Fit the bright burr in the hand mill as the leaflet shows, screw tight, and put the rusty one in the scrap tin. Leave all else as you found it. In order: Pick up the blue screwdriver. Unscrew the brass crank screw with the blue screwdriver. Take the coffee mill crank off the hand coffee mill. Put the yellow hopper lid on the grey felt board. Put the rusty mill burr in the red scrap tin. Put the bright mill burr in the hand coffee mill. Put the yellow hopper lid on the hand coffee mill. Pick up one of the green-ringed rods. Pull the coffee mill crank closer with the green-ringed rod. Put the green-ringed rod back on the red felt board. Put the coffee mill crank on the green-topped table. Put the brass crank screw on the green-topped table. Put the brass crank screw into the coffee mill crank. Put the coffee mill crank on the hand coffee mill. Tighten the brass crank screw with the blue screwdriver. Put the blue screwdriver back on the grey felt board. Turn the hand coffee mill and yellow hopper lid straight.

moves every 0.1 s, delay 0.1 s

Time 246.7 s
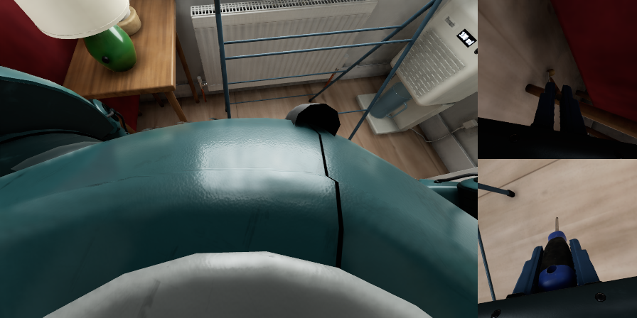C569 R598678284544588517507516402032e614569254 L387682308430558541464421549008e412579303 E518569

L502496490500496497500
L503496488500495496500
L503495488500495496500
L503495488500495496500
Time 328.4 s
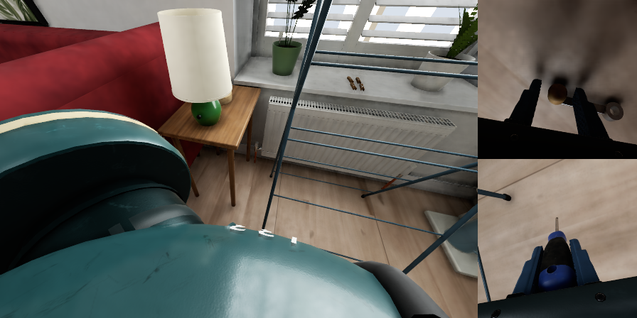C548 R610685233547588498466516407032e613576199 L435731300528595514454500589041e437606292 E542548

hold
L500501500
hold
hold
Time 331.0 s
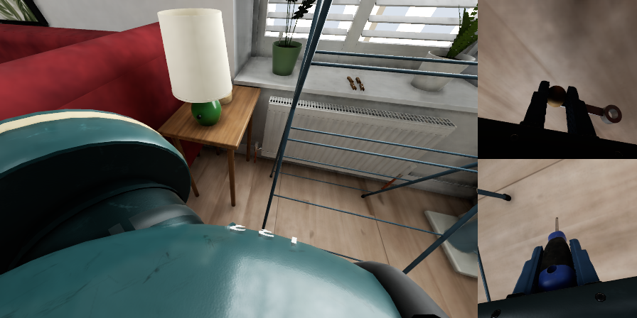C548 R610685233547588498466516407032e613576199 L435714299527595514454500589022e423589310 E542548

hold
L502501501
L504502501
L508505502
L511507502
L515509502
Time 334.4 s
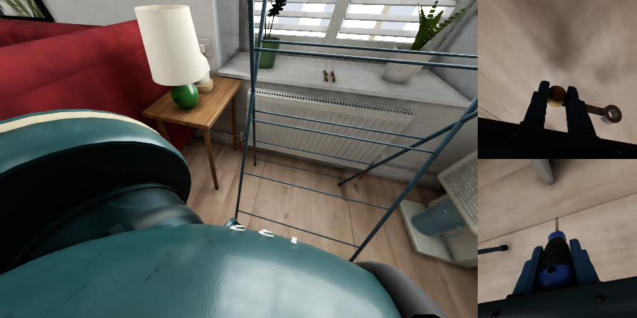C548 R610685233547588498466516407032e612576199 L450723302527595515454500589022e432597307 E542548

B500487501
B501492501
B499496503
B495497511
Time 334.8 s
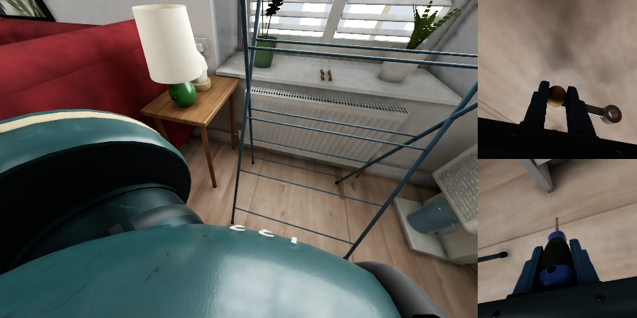C548 R610685233547588498466516407032e612576199 L450723302527595514454500589022e432597307 E542548

B487493524
B480487538
B473481550
B468477561
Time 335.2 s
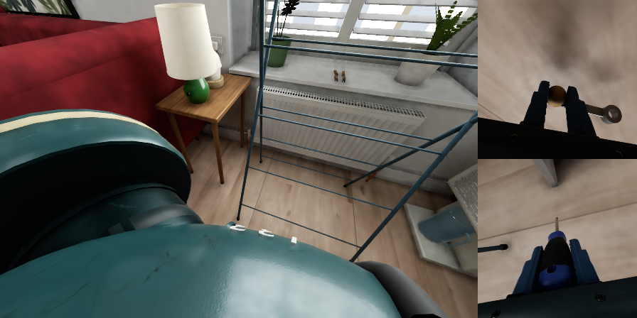C548 R610685233547588498466516407032e613576199 L450723302527595514454500589022e432597307 E542548

B464475569
B462473574
B461472576
B462472575
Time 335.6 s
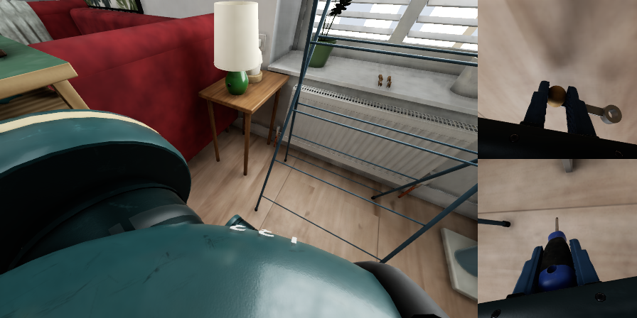C548 R610685233547588498466516407032e613576199 L450723302527595514454500589022e432597307 E542548

B464474571
B468477564
B472481554
B478485543
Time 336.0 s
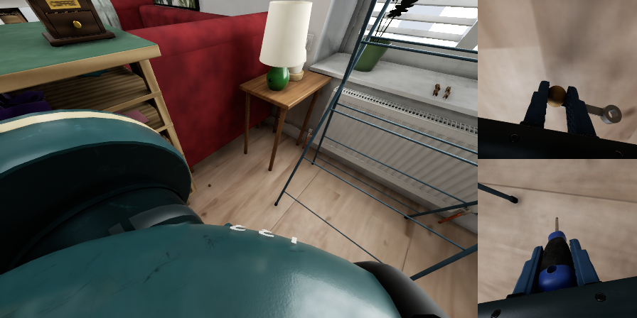C548 R610685233547588498466516407032e613576199 L450723302527595515454500589022e432597307 E542548

B485490530
B492495516
B497500507
B497504508
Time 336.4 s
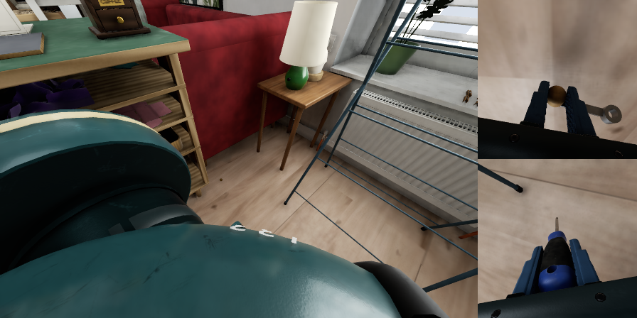C548 R610685233547588498466516407032e612576199 L450723302527595515454499589022e432597307 E542548

B494507518
L500500500 B490510528
B486513538
B483517546
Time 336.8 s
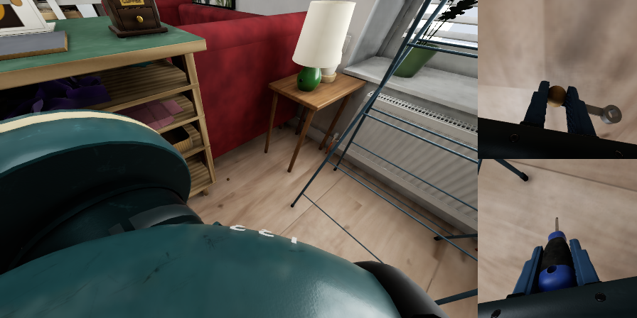C548 R610685233547588498466516407032e612576199 L450723302527595514454500589022e432597307 E542548

B480520555
B478522561
B476524567
B474525573
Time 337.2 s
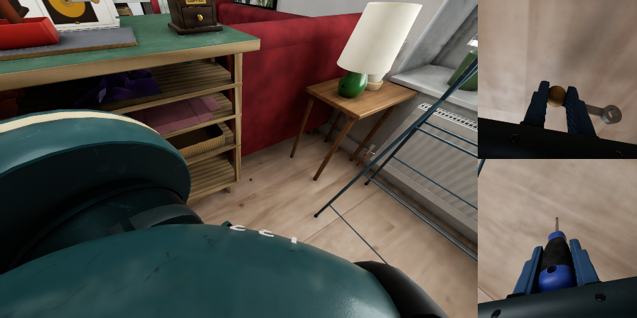C548 R610685233547588498466516407032e612576199 L450723302527595514454500589022e432597307 E542548

B472527577
B471528580
B470529582
B469529584
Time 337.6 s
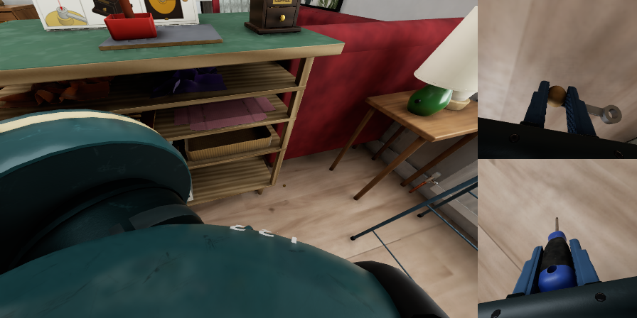C548 R610685233547588498466516407032e612576199 L450723302527595514454500589022e432597307 E542548

B469529584
B470528582
B471528580
B472527577
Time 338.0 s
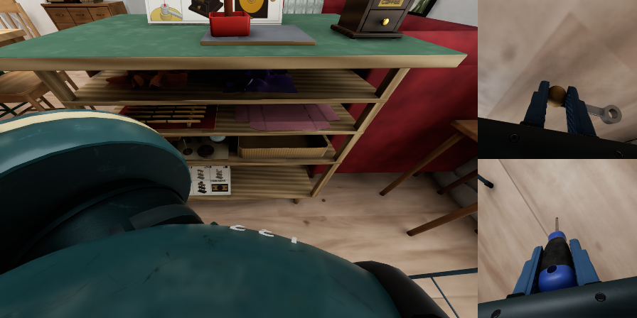C548 R610685233547588498466516407032e612576199 L450723302527595514454500589022e432597307 E542548

B474525572
B476523566
B479521560
B482519553
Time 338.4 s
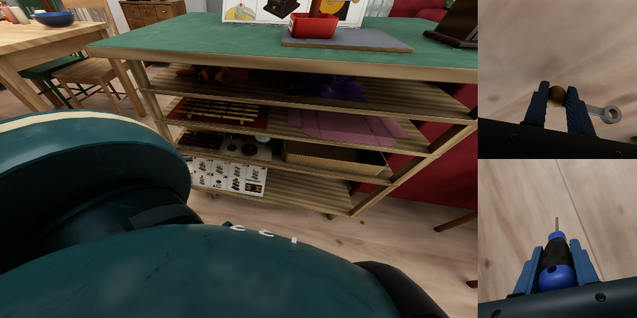C548 R610685233547588498466516407032e613576199 L450723302527595514454500589022e432597307 E542548

B484516545
B487513536
B491510527
B494507518
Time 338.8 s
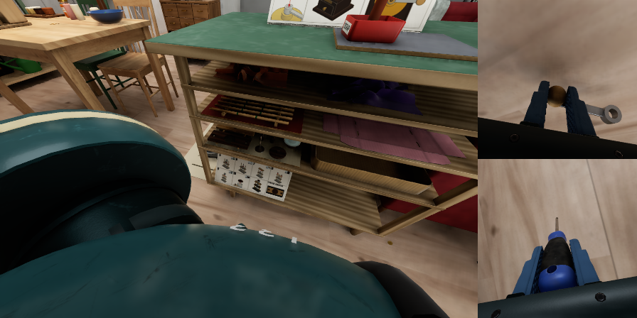C548 R610685233547588498466516407032e613576199 L450723302527595514454500589022e432597307 E542548

B497503509
hold
hold
hold
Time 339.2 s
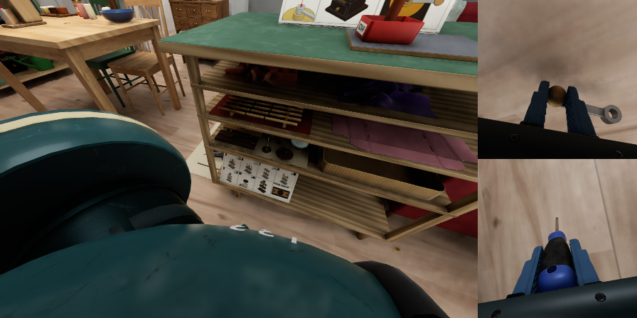C548 R610685233547588498466516407032e613576199 L450723302527595514454500589022e432597307 E542548

hold
E495498
E474487
E442472
E409456
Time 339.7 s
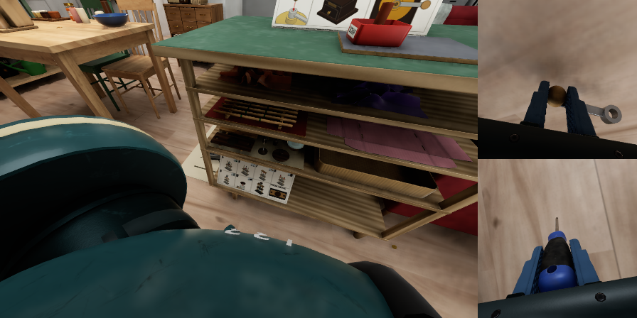C546 R609686242547588502474516405032e614577208 L443724297526595517447500585022e425598300 E537546

E389446
E388445
E407454
E440471
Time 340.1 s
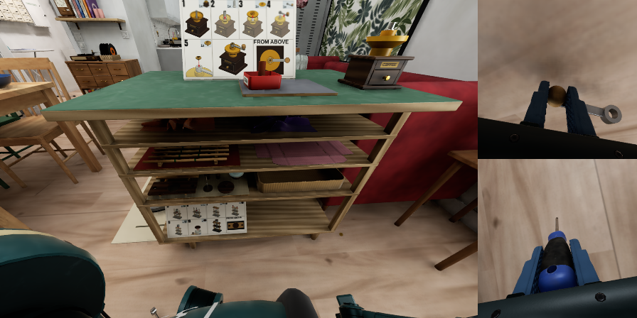C533 R591692286541588522518516403032e611583257 L418730263516595526415500553022e400604258 E511533

hold
hold
hold
hold
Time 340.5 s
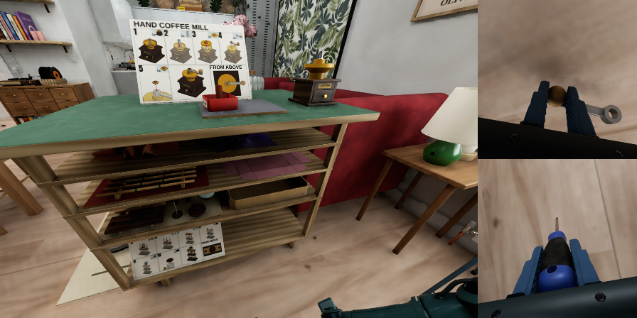C530 R584693295539588527529516405032e606584268 L414731253513595528410500544022e397605247 E505530

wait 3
R500498500 L500498500
R500495500e500495500 L500495500e500495500
R500491500e500491500 L500491500e501491500
R500488500e499488500 L501488500e501488500
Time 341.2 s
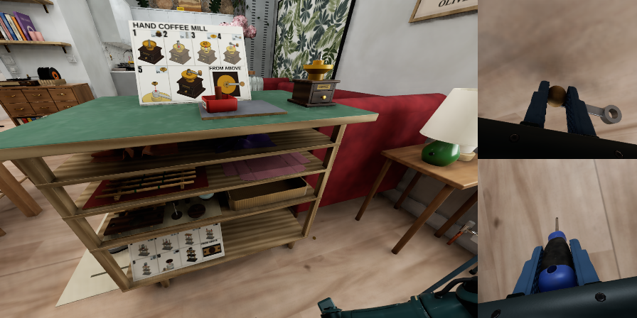C530 R584693295539588527529516405032e607584268 L414731253513595528410500544022e397605247 E505530

R500486500e500485500 L500485500e501485500
R500482500e500482500 L500482500e500482500
R500478500e501479500 L500479500e499479500
R500475500e502477500 L500476500e496476500
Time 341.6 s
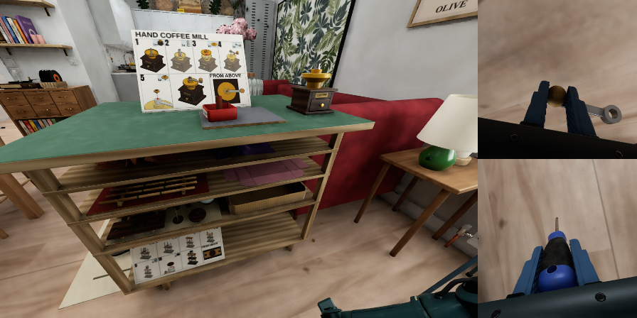C530 R584692295539588527529516406032e607584268 L414731253513595528410500544022e397605247 E505530

R500474500e502476500 L500474500e495475501
R500476500e501477500 L500476500e497476501
R500479500e500479500 L500478500e500479500
R500479500e500479500 L500478500e500478500
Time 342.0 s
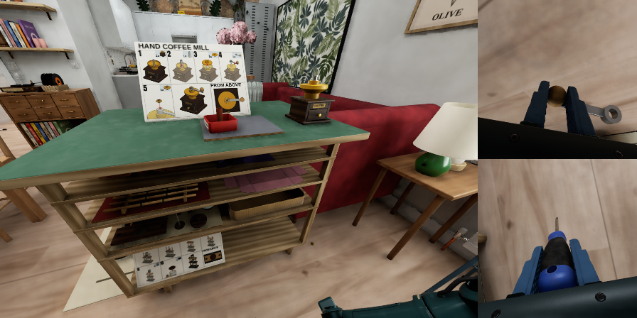C530 R584691295539588527528516405032e607583268 L414730253513595528410500544022e396604247 E505530

R500479500e500479500 L500478500e500478500
R500478500e500478500 L500479500e500479500
R500478500e500478500 L499479500e500479500
R500479500e500479500 L500479500e501479500
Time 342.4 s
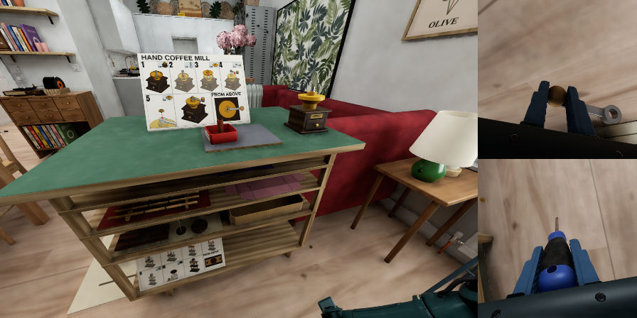C530 R584691295539588527529516406032e607583268 L414730253513595528410500544022e396604247 E505530

R500479500e500479500 L500478500e500478500
R500480500e500479500 L500479500e501479499
R500478500e500478500 L500479500e500478499
R500478500e500478500 L500479500e500479500
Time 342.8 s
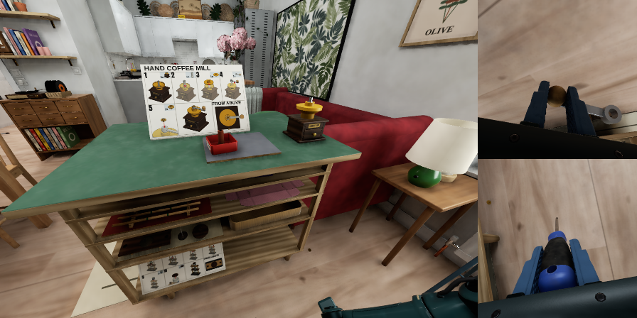C530 R584691295539588527529516406032e607583268 L414730253513595528410500544022e396604247 E505530

R500477500e501478500 L500478500e499478501
R500478500e500479500 L500478500e499478500
R500479500e500479500 L500479500e500479500
R500480500e499480500 L500480500e501480500
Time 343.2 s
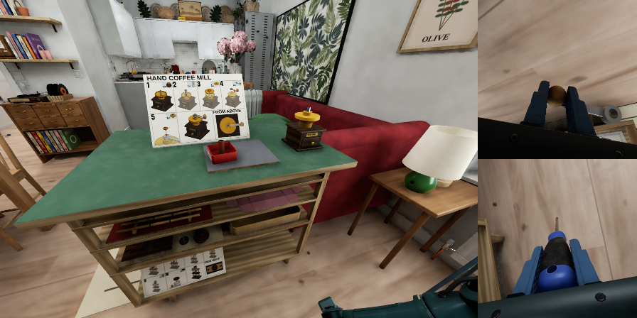C530 R584691295539588527529516405032e607583268 L414730253513595528410500544022e396604247 E505530

R500480500e499480500 L500480501e501480500
R500478500e500478500 L500478500e499478500
R500478500e500478500 L500478500e499478500
R500479500e500479500 L500479500e500479500
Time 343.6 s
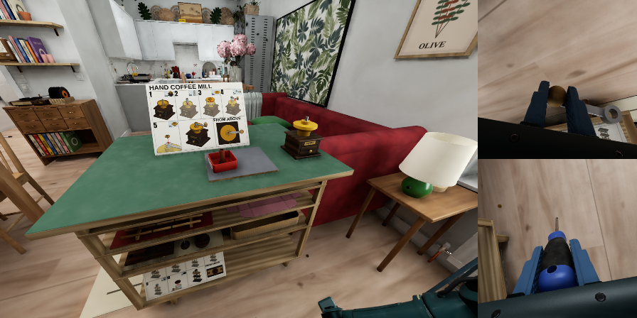C530 R584691295539588527529516406032e607583268 L414730253513595528410500544022e395604247 E505530

R500481500e499480500 L500480500e501480500
R500479500e500479500 L500479500e500479500
R500479500e500479500 L500479500e500479500
R500478500e500479500 L500479500e499479500
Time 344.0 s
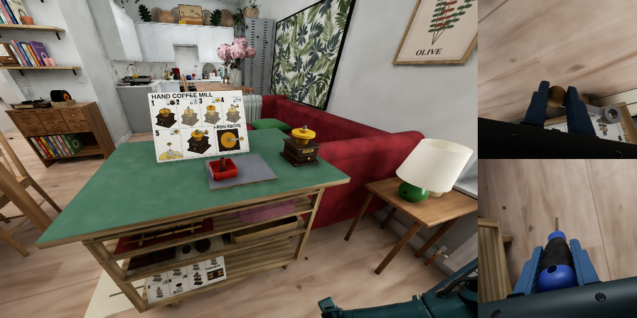C530 R584691295539588527529516405032e607583268 L414730253513595528410500544022e396604247 E505530

R500480500e500480500 L500480500e500480500
R500479500e500480500 L500479500e500479500
R500479500e500479500 L500479500e500479500
R500479500e500479500 L500479500e500479500
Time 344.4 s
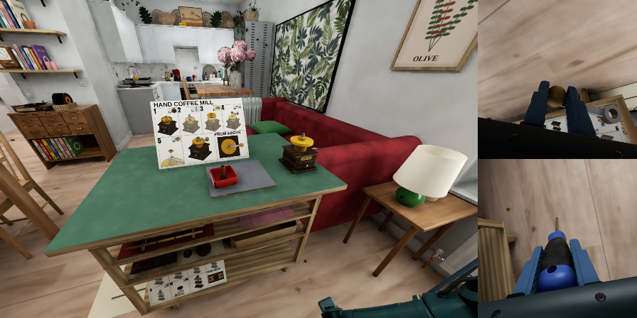C530 R584691295539588527529516405032e607583268 L414730253513595528410500544022e396604247 E505530

R500479500e500479500 L500479500e500479500
R500479500e500479500 L500479500e500479500
R500479500e500479500 L500479500e500479500
R500479500e500479500 L500479500e500479500
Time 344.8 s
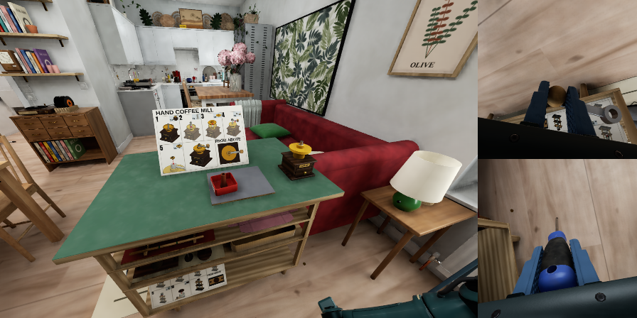C530 R584691295539588527529516405032e607583268 L414730253513595528410500544022e396604247 E505530

R500480500e500479500 L500480500e500479499
R500479500e500479500 L500479500e500479500
R500480500e499480500 L500480500e501480500
R500482500e498481500 L500482500e503481499
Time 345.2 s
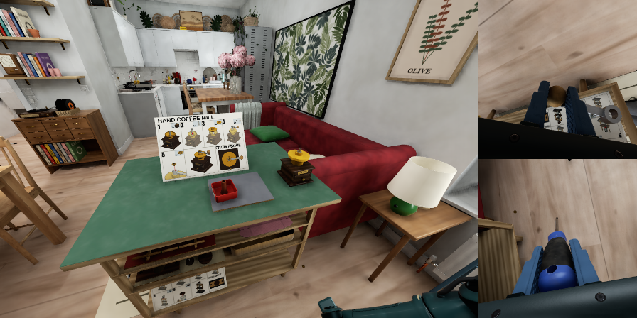C530 R584691295539588527529516405032e607583268 L414730254513595528410500544022e396604247 E505530

R500486500e497484500 L500486500e506485498
R500489500e498488500 L500489500e504489499
R500493500e499492500 L500493500e501493500
R500496500 L499496499
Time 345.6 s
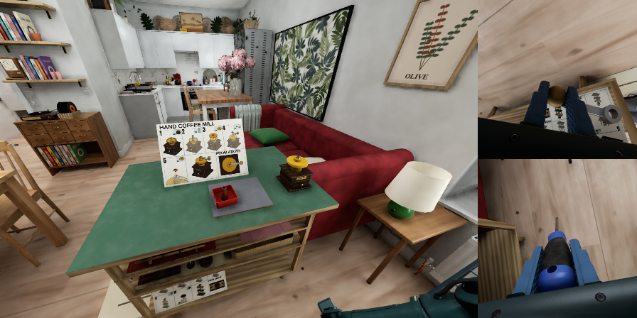C530 R584693295539588526529516405032e606584268 L414732254513595528410500544022e398605247 E505530

hold
L500499500
R500499500
hold
hold
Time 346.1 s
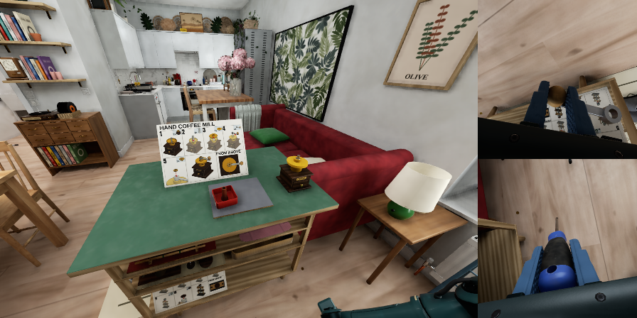C530 R584693295539588527529516405032e606584268 L414731253513595528410500544022e397605247 E505530

L499499500500501500500
L498498501501503501500
L496496501501507501500
L495495501502511501500
L493493502502514502500
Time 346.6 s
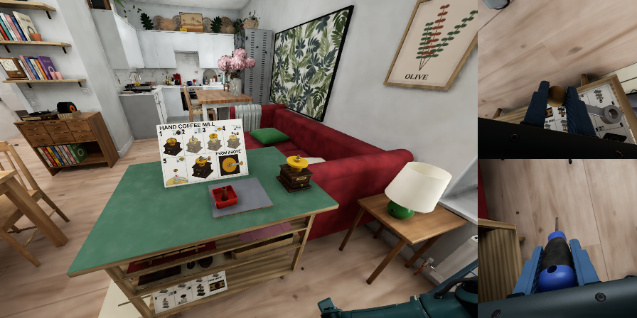C530 R584693295539588527529516405032e606584268 L413730254515595528415498552022e396604247 E505530

L491492502503517502500
L490491503503518502500
L491491502503518503500
L491491503503518503500
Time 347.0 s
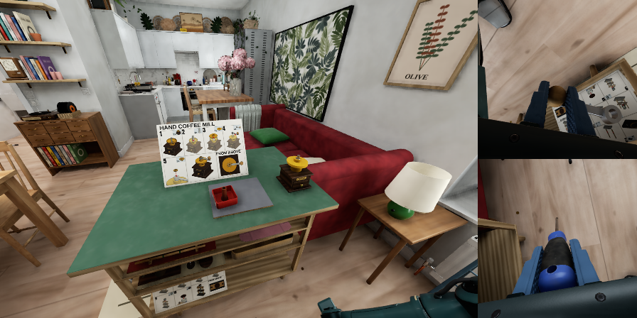C530 R584693295539588527529516405032e606584268 L409726255518594528431492572022e392600249 E505530

L490491502503519503500
L490491503503519502500
L491491502503519502500e495492508
L490491503503518503500
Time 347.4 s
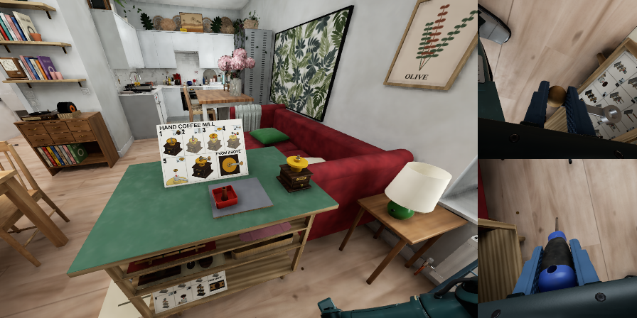C530 R584693295539588527529516405032e606584268 L405723256522594526454487588022e389597252 E505530

L490491502503518503500
L490491502503518502500
L490491502503519502500e492491500
L491491502504519502500
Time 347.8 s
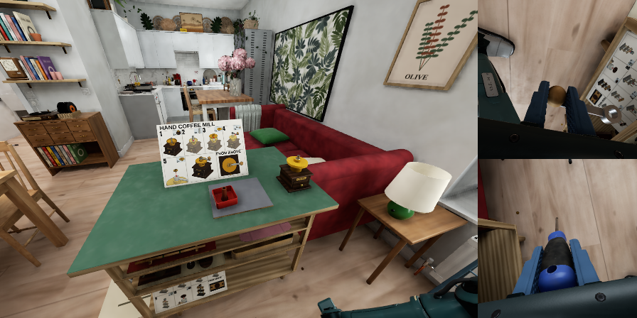C530 R584693295539588527529516405032e606584268 L401719257526594523480482596022e387593253 E505530

L490489501504518502500
L491488501505518502500
L491487501505518502500
L492487501505518502500
